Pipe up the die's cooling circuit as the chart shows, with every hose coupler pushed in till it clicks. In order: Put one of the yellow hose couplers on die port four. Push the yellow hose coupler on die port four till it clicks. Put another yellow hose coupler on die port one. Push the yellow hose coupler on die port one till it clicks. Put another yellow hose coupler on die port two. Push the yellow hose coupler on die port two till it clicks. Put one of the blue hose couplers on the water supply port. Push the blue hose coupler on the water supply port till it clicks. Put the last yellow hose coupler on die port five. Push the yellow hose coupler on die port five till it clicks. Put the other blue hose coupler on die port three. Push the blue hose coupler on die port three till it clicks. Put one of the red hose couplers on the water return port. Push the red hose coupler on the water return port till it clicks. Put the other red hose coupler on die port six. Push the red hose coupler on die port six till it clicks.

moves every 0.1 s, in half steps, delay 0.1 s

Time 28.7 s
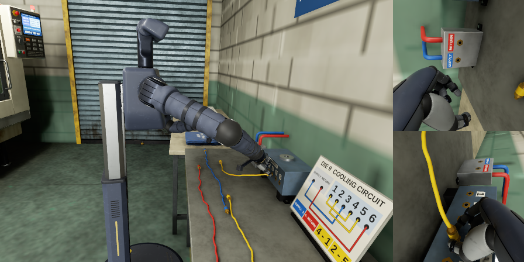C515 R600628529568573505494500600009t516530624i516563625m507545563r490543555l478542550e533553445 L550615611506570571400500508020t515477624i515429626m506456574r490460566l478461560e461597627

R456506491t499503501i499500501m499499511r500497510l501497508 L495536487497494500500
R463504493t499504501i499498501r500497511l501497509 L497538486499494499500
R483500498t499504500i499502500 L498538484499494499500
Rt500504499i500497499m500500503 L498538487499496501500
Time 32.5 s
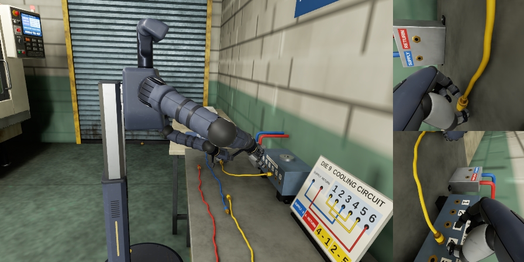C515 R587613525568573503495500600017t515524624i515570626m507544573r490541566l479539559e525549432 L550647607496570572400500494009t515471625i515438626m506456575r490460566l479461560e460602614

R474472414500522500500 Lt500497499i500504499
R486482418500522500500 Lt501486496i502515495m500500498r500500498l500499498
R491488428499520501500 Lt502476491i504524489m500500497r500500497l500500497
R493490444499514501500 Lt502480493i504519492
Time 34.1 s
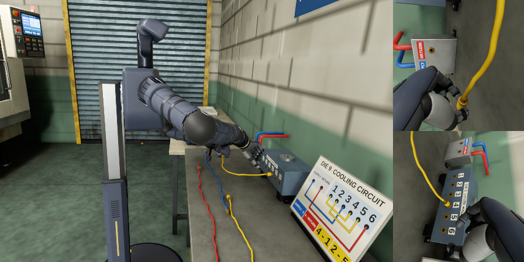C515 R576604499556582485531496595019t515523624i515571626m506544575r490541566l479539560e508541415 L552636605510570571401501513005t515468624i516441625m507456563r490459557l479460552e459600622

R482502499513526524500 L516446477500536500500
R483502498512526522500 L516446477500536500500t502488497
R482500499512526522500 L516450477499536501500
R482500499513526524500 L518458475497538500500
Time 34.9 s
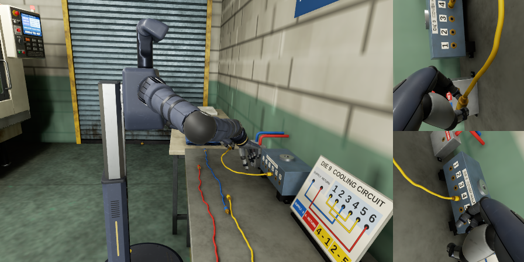C515 R567605499519597488566496575019t515523624i515571626m506544575r490541566l479539560e508541415 L561618593544571555422500562005t516468624i516441625m507455563r490457556l478459551e463591636

R482504496517526519500 L537500455499538501500t502481493i503518492
R482504496520526516500 L536500457499536501500t503478492i504521491e540468510
R479504496523526514500 L534500455497536500500t503475490i505524489
R479502496523524511500 L537500455497538500500t503473489i505527488
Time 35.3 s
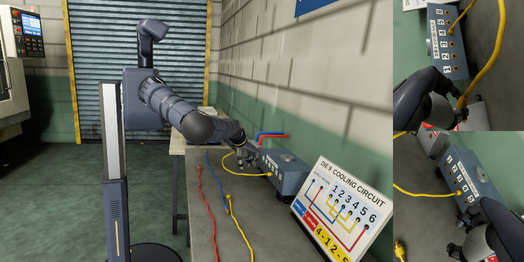C515 R562606498503600499580498561019t515523624i515571626m506544575r490541566l479539560e506540413 L570618583557572541442500581005t516468624i516441625m507455563r490457556l478459551e471585637

R477504495524524509500 L537500455499538501500i503527487
R479504494524526509500 L537500455499538501500
R480504495526526511500 L537500455499538501500
R479504496526526511500 L538504457499536501500
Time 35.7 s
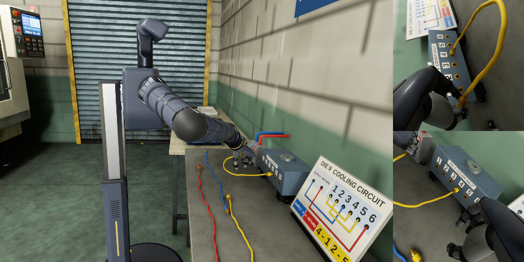C515 R557607498498599517590495544019t515523624i515571626m506544575r490541566l479539560e500538410 L578618572565572523466500594004t515467624i516441625m507455562r490457556l478459551e481577638

R479506494523526511500 L543514461499534501500
R477506495523524511500 L543526469499528501500
R480504495523524511500 L542536485499516501500
R479504496521522509500 L535540495
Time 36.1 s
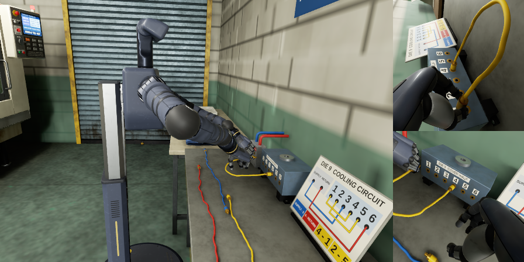C515 R553608498495594535597495525019t515523624i515571626m506544575r490541566l479539560e496536407 L587621563568573507490500599004t515467624i516441625m507455562r490457556l478459551e494566634

R482504496520520508500 L527532501500502500500
R483504498517518508500 L520518502i505526488
R489502497513514507500 L510508501t504476491i505524490
R490502499509510503500 Lt503485495i503516494r500499499
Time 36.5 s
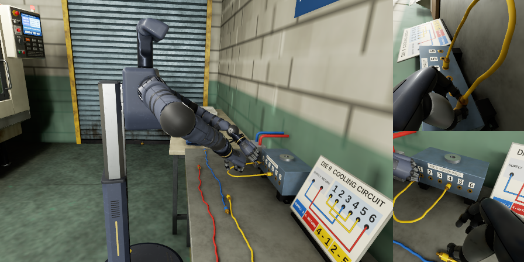C515 R549608497496587549600499510019t515523624i515571626m506544575r490541566l479539560e493534406 L593628563568573505493500600004t515467624i516441625m507455562r490457556l478459551e498567627

R494502500504504501500 Lt502489497i502512496
hold
hold
Lt502487496
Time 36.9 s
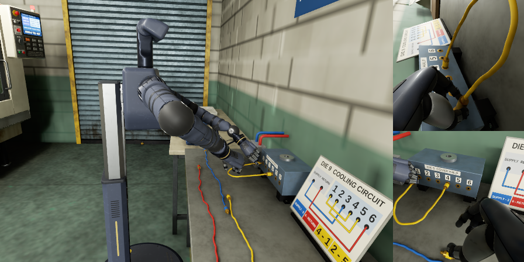C515 R548608497497585553600500505019t515523624i515571626m506544575r490541566l479539560e492533406 L594628563568573505493500600005t516468624i516441625m507455562r490457556l478459551e499567626

hold
hold
L496496499
L493494499
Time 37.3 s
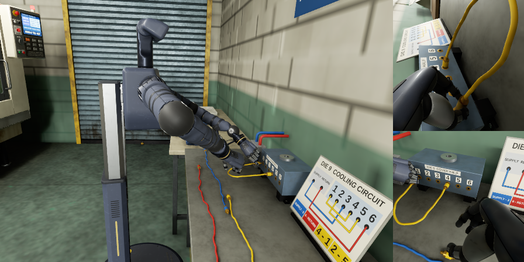C515 R548608497497585553600500505019t515523624i515571626m506544575r490541566l479539560e492533406 L594628563568573505493500600006t516468624i516441625m507455562r490457555l478459551e499567626

hold
hold
hold
hold
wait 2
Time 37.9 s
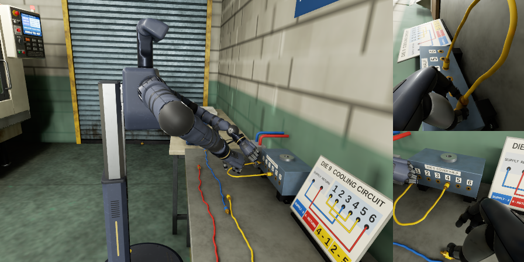C515 R548608497497585553600500506019t515523624i515571626m506544575r490541566l479539560e492533406 L593628563568573505493500600006t516468624i516441625m507455562r490457555l478459551e498567627

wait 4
L504502498
L507504498
L507504498
L508502500
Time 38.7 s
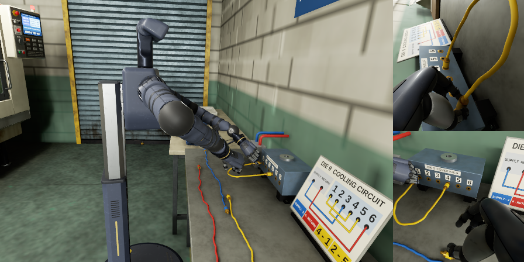C515 R548608497497585553600500506019t515523624i515571626m506544575r490541566l479539560e492533406 L593628562568573505493500600006t516468624i516441625m507455562r490457555l478459551e499567626

L507500498
L506500500
L506498503
L506498503
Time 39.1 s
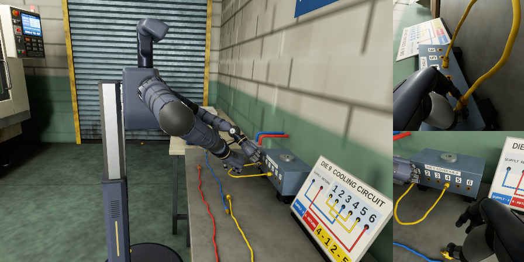C515 R548608497497585553600500506019t515523624i515571626m506544575r490541566l479539560e492533406 L595628562568573505493500600006t516468624i516441625m507455562r490457555l478459551e499567625

L506498500
L506498500
L507498501
L507498501
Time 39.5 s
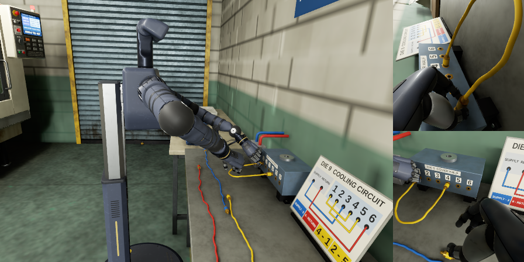C515 R548608497497585553600500506019t515523624i515571626m506544575r490541566l479539560e492533406 L596628562568573505493500600006t516468624i516441625m507455562r490457555l478459551e500567624

L506498500
L506500500
hold
Lt501486496i502513495
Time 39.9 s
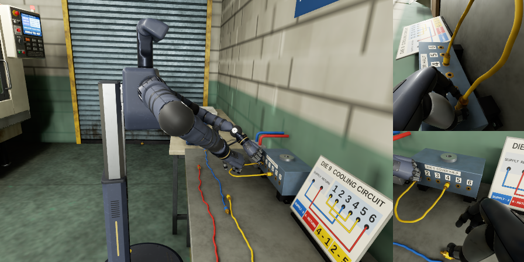C515 R548608497497585553600500506019t515523624i515571626m506544575r490541566l479539560e492533406 L598628563568573505493500600006t516469624i516441625m507455562r490457555l478459551e500567622

hold
Lt501487496i502512496
Lt501488496i502511496
R500506500 L503498503t500495499i501505499
R500514500 L504500501t500501500i500499500
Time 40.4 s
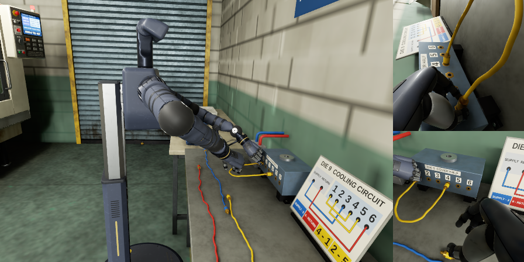C515 R548609497497585553600500506019t515523624i515571626m506544575r490541566l479539560e492533406 L598628562568573505493500600006t516469624i516441625m507455562r490457555l478459551e500568622

R500520500 L504500501t500502500i500498500
R500524500 Lt499503500i499497500
R500528500 L500500500t500503500i499497500
R500530500 L494500500
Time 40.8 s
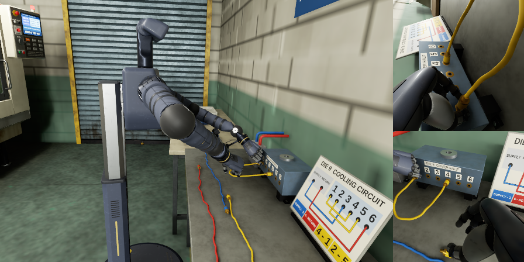C515 R548613497497585553600500506019t515523624i515571626m506544575r490541566l479539560e493535406 L598628563568573505493500600010t516471624i516438625m507455562r490457555l478459551e501568622

R500534500 L477498501t500501500i500497500m500501504r500502504l500500502
R499536501 L458498501t499496500i500503500m499502511r500503510l501502509
R499538501499502499500 L462498500t499494500i500505500m499501511r500503510
R499536501 L479500499
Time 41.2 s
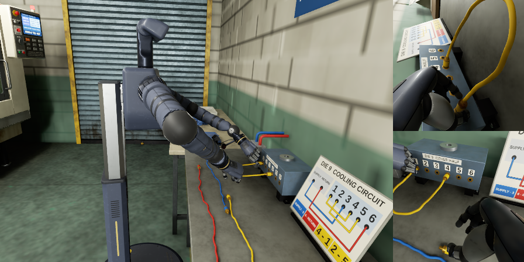C515 R548620497497585553600500506019t515523624i515571626m506544575r490541566l479539560e494540407 L594628563568573505493500600011t516472624i515436626m507457567r490459559l479459554e499567626

R500536500e512518508 Lt500495500i501505500m500499503
R501534499499500501500e512516508 L501500499t500496500e504494501
R503530500 L507500501t500493498i501508498m500500499l500500499
R497528500 L507500501t500499500i500501500m500501500l500501500
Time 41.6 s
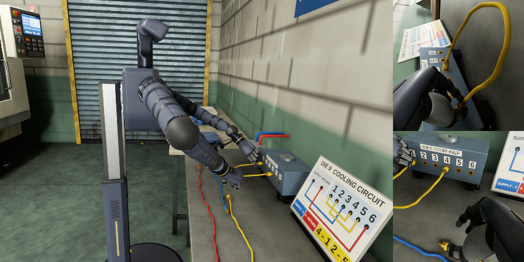C515 R548628497497585552600500505019t515523624i515571626m506544575r490541566l479539560e496544409 L592628563568573505493500600000t515465624i516443626m506456574r490460566l479461560e498567629

R499524501 L510500501t500499500i500499500m500501500
R499522501 L514500502t500501500i500499500m500500501
R503522500 L520502502t500496499i501505499m500500499r500499499l500499499
R503520500 L523502505t500491497i501509497m500500497r500500497l501500497
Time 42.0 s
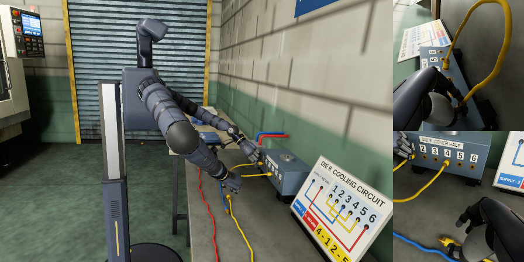C515 R547633498497585552600500505019t515523624i515571626m506544575r490541566l479539560e497548410 L593628562568573505493500600000t516464624i517444625m506457574r490460566l479462560e499566627

R503518500 L527502506t500486495i502513495
R504518501 L531504508t500485495i502513495m500500497r500500497l501500497
L530504509t500486495m500500497r500500497l500500497
R508508500 Lt500484494i502514494m500500497r500500497
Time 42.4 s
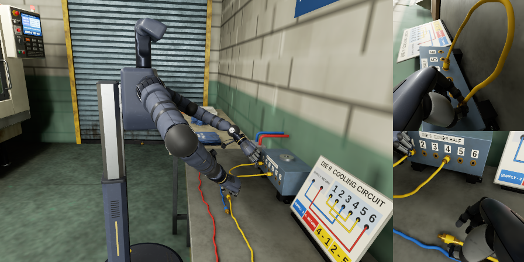C515 R546636498498585552600500505019t515523624i515571626m506544575r490541566l479539560e497551411 L593628562568574504493500600000t517464624i518447625m506457571r490460563l480461556e500567625

Li501514494m500500497r500500497l500500498
Lm500500497r500500497l500499498
Lt499481494i501516493m500500497l500499498
Lt500481493i502517492m500500497r500499498l500499498
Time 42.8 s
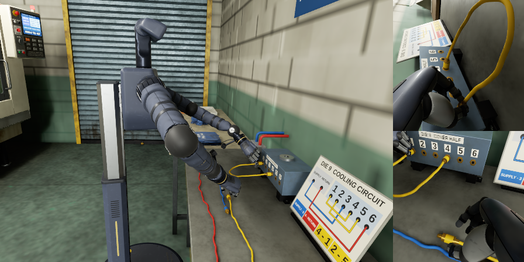C515 R547637497498585552600500505019t515523624i515571626m506544575r490541566l479539560e497551411 L593628562567574504493500600000t518464623i518447624m506457567r491460559l479460553e500567625

R510504501 Lm500500497
R513506501 Lt495483494i495516493m500499498r499499499l500499499
R514508502 Lr499499499
Lt500485495i503515494m500499499l500499499
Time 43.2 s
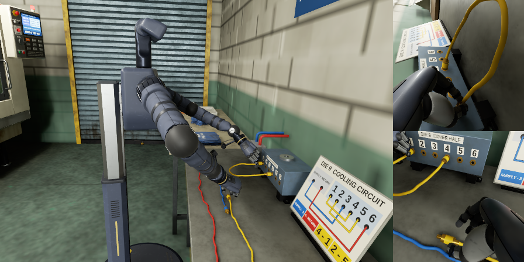C515 R547637497498585552600500505019t515523624i515571626m506544575r490541566l479539560e497551411 L593629562567574504494500600000t517462623i516447624m506456564r490459557l479459552e500567625

R510504501 Lt499487496i502513495m500499499r500499499l500499499
Lt499488496i502511495r500499499
Lt498490497i500510496r500498499
Lt498491497i501509496
Rt501503500i500496500 L527500506t498490497i501511496
R509510503t501506499i501494499m500500499 L514498505t498489496
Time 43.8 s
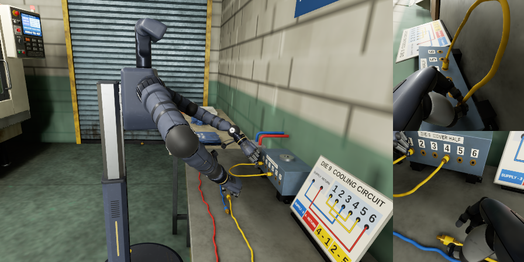C515 R548637497498585552600500505019t515523624i515571626m506544575r490541566l479539560e497551412 L593628562567574504494500600000t518462623i518447625m506455563r490457556l478458551e500567625

R510518507t501502500i500497500m499500500 L499498501t498488496i501512495
R509522508501500501500t500506499i500493498m500500499r500500499l500500499 L494498500t498492498i500507497m500500502r500501502l500501501
R504522507503500500500t501516496i502484495m500500497r500500497l500500497 L493496499t498503500i499496499m500501507r500503504l501501503
R500522506t500502500i500497500m501500500r500499500l501500500 L493484499t498511501i499488500m500501506r500502508l501502507
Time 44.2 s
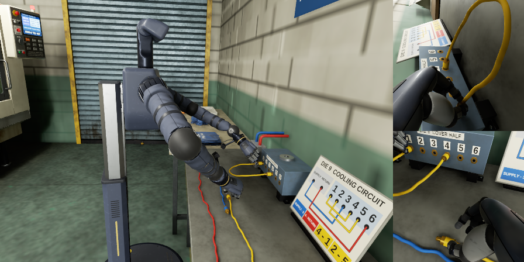C515 R549639498497585552600500505013t515527624i516566625m506544574r490541566l479539560e498553413 L593628562568573505493500600000t517462623i517446625m506455563r490457556l478458551e499566627

R500522506t500495502i499506502m500500501r500500501 L490468496t499513501i499487500m500501508r500501505l500501505e500480517
R500520506r500500502l500500502 L484448499t499510501i499489501r500500503l500501503
R500518503 L475436501t500503500i499496500m500501504r500500502l500500502
R500518503500500500500t499498500 L456430511500496500500t500504500i500496500m500500502
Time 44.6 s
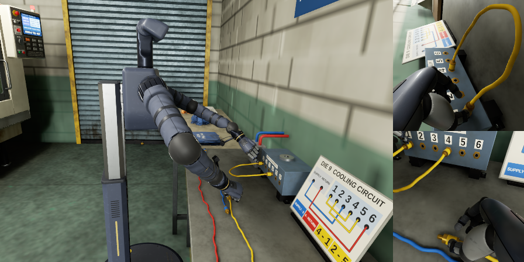C515 R550644500497585553600500505010t516529624i515565625m507544574r490540566l479539559e498558415 L591621562568573505493500600014t515474624i515433625m506457572r490459563l478460557e499563631

R500514503t499506500i500497500 L438434524500492500500t500503500r500500502
Rt499508500i500495500 L433454550500486500500r500500502l500500501
Rt499507500i500495500 L440476575500480500500
Rt499507499i501495500 L450492590500476500500
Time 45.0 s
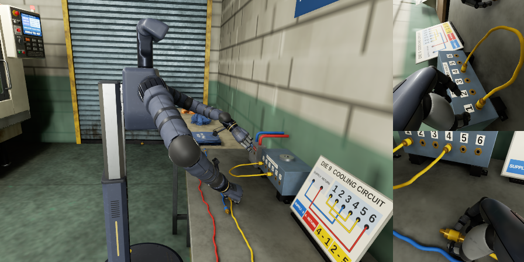C515 R550647500497584553600500505009t516530625i515563626m506544574r490540566l478539560e498560415 L579608568568572509487500599019t515477624i515429625m506457574r490460565l478460558e490561643

Rt499506498i501495499 L454498595500474500500l501500501
Rt500517494i502485495m500500498r500500498l501500498 L456500593500474500500
Rt501527489i504475489m500500497r500500497 L454498592500474500500
Rt502530487i505472487m500500497l501500497 L453498593500474500500
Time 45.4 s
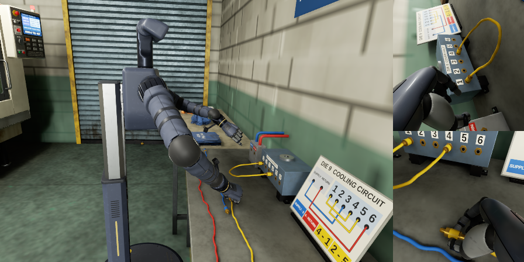C515 R550647500497585553600500505004t516533625i516561626m506544574r490540566l478539559e498560415 L569607588566572521469500595019t515477624i515429625m506457574r490460566l479461560e474563655

Rt502530487i505471486m500500497r500500497 L453496593501474499500
Rm500500497r500500497l501500497 L454498595501474499500
Rm500500497 L456498593500474500500
Rm500500497r500500497l500500498 L456498593500474500500
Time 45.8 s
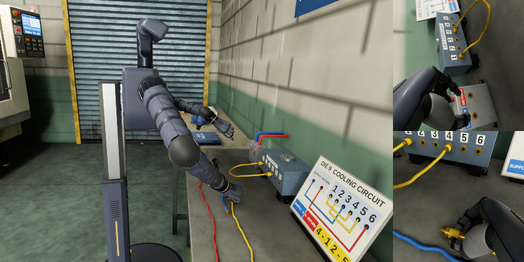C515 R550647500497585553600500505003t516535624i516561626m506544570r490540562l479539556e498560415 L559606609561572534451501587020t515477624i515429625m506457574r490460566l479461560e458561664

Rm500500497l500500498 L454496592501474499500
L456498590503476500500
Rt503529487m500500497r500501497l500501498 L458498587501476501500
L462498577500478500500
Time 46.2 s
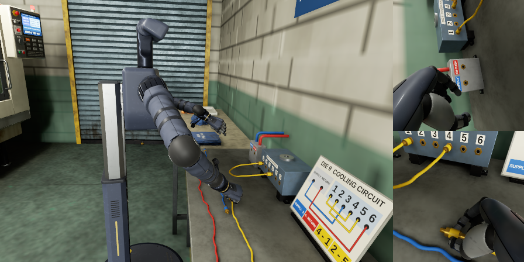C515 R550647500497585553600500505003t516535624i516561626m507544566r490540559l479539554e498560415 L549605629554571545436500577020t515477624i515429625m506457574r490460566l479461560e443555669

L468498566500482500500
Rm500501498r500501499l500501499 L476498552500486500500
L481498540501488499500
L489500523
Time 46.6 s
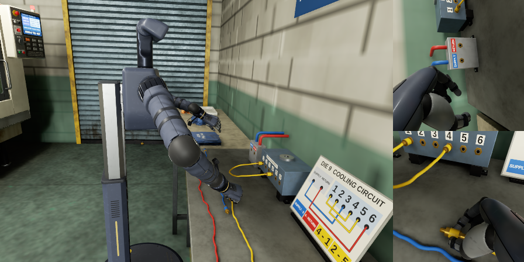C515 R550647500497585553600500505003t517535624i516561626m507544564r490541557l479541552e498560415 L542605644548571551426501567020t515477624i515429625m506457574r490460566l479461560e433549672

Rr499501499l500501499 L497500509501498501500
hold
hold
hold
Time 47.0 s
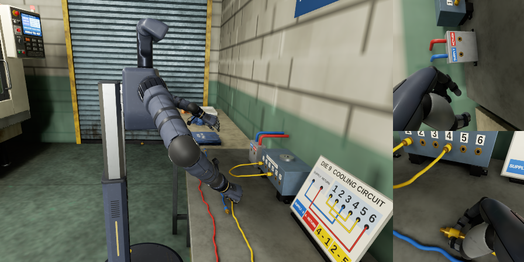C515 R550647500497585553600500505003t517535624i516561626m507545563r490542556l478542551e498560415 L540605648546571553424500565020t515477624i515429625m506457574r490460566l479461560e432548672

hold
R503482500500508500500 L497502500500496500500
R506462500500518500500 L496502502500492500500
R509446508500526500500t502526489i504474488r500501500 L494502503500490500500
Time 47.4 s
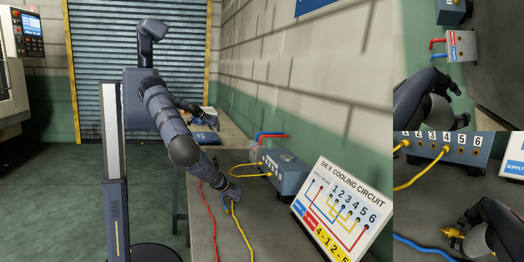C515 R550645500499585553600500501003t516535624i516561626m507545563r490542556l478542551e497559415 L540605648545571554423500564020t515477624i515429625m506457574r490460566l479461560e432548672

R510442518500530500500t502518494i503482493r500501499e513490501 L493500504501488499500
R513440524500534500500t502515495i502485494 L490502505500486500500
R516440526499536501500t502518494i501481493 L489504506500484500500
R516442529499536501500t503521492i502478491 L490504507500482500500
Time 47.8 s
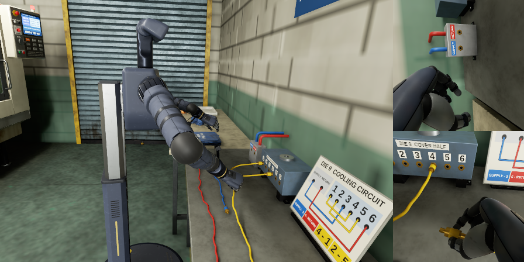C515 R553632503512585552597500478004t516534624i517561626m507545563r490543555l478542551e499557415 L538606649540571558417500556020t515477624i515429625m506457574r490460566l479461560e432549671

R515444531500536500500t503524491i504476490 L489502506501480499500
R516450532500538500500t503527489i505474488 L489502506501480499500e507506498
R519458535499538501500t504529487i506471486 L487504507500482500500e508506497
R525472543497536500500 L489504509500482500500e506508497
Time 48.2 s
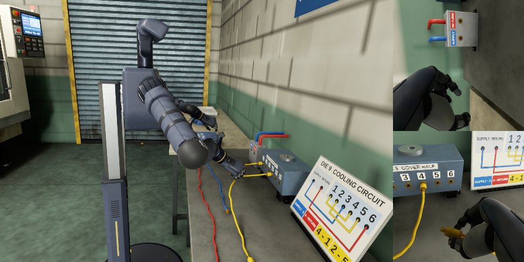C515 R557621509525585546588501452003t516535624i516561625m507545562r490543555l478542551e504564421 L536606650532570564410501544020t515477624i515429625m506457574r490460566l479461560e432551671

R531484552497536500500 L489506509501480501500
R535494556499538501500 L489504509501480501500
R537498557500538500500e540552604 L489504506500480500500
R534502557500538500500e537542607 L489504506501480499500
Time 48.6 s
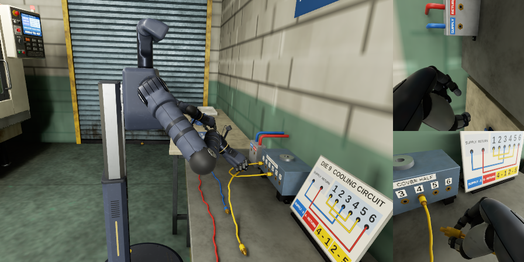C515 R565618520535586537571501430003t517535624i515561625m507545562r490543555l478542551e512576438 L533607652522570568405500531020t515477624i515429625m506457574r490460566l479461560e433554670

R534500557499538501500t503525490i505474489 L489502506501482499500
R534500557499536501500t502517494i503482493 L489502509500482500500
R534500557499536501500t502519493i504480492 L489504509501480501500
R537500557499538501500t501513496i502486495 L489504509501480501500
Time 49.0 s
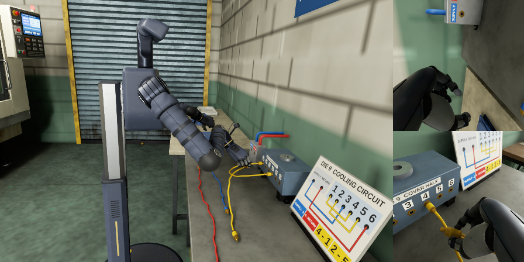C515 R573618531543586526550501413004t516534624i515561625m507545562r490543555l478542551e519584461 L530608654512570570401501517020t515477624i515429625m506457574r490460566l479461560e435557669

R537500557500538500500t502516495i503483494 L489504506500482500500
R537500557500536500500t502515495i502484494 L492502506500484500500
R535502556499536501500t503518494i503481493e513480609 L492502506501486501500
R540512551499534501500t503521492i503478491e510472606 L493502504501488501500
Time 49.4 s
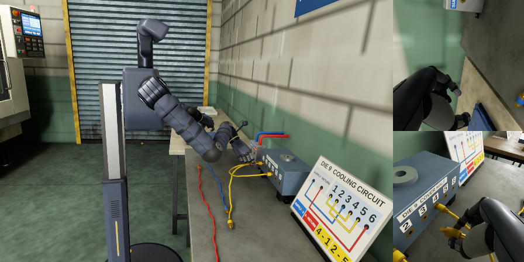C515 R581619543548587513524501403004t516534625i516561625m507545563r490543555l478542551e523585485 L528608656503570571400500504020t515477624i515429625m506457574r490460566l479461560e436560668

R544526544500528500500t504524491i504476490 L493502504500488500500
R539540529500516500500t504527489i505474488 L493502504501490499500
R533544512500506500500t504529487i506471486e507474539 L494502503501492499500
R528534502e515472519 L494502500500492500500
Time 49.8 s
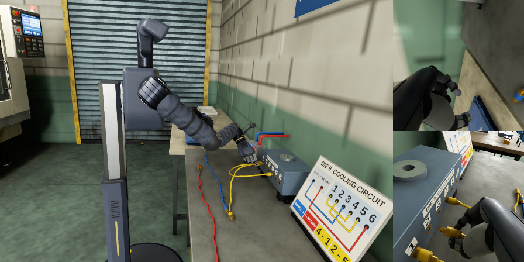C515 R590625551549587504507500400003t516535624i515561625m507545562r490543555l478542551e524580505 L526609657497569572400501496020t515477624i515429625m506457574r490460566l479461560e437562667

R524520498e516476512 L497500500500492500500
R514510500t504528488e509488505
Re504496501
R500500500500500500500t504525490i505474489
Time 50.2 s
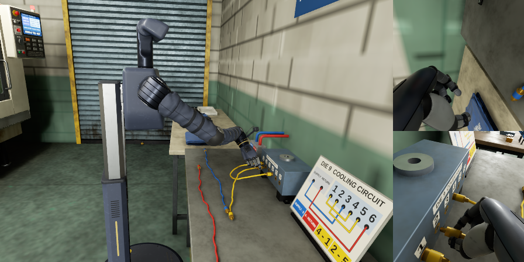C515 R594629551549587504507500400003t516535624i515561625m507545562r490543555l478542551e526575509 L525609657495569572400501492020t515477624i515429625m506457574r490460566l479461560e438563666

Rt502517494i503482493
Rt502513496i502486495
R500496500
R501492501
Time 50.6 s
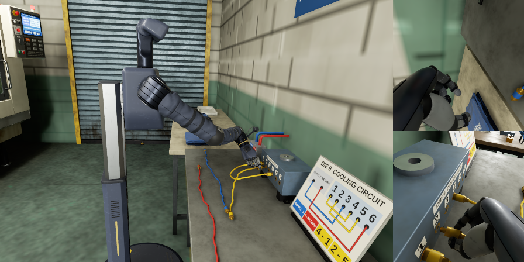C515 R594629551549587504507500400004t516534625i515561625m507545562r490543555l478542551e526575509 L525609657495569572400501492020t515477624i515429625m506457574r490460566l479461560e438563666

R504492501e510488501
R504496501e511484500
Re510488501
R503498500
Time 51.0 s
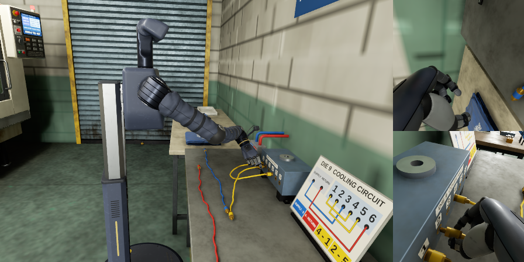C515 R595628551550587504507500400004t516534625i515561625m507545562r490543555l478542551e528573509 L525609657495569572400501492020t515477624i515429625m506457574r490460566l479461560e438563666

R506498500
R507498501e507488504
R506500503e509484503
R506500500t503516495i503483494e507488504
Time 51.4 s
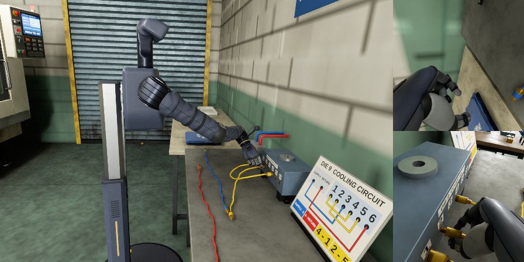C515 R596628551549587504507500400004t516534625i515561625m507545562r490543555l478542551e529571509 L525609657495569572400501492020t515477624i515429625m506457574r490460566l479461560e438563666

R506500500t503514496i502485495e504490504
R504500501e504490504
R504500501e504490504
R506500500e504490504
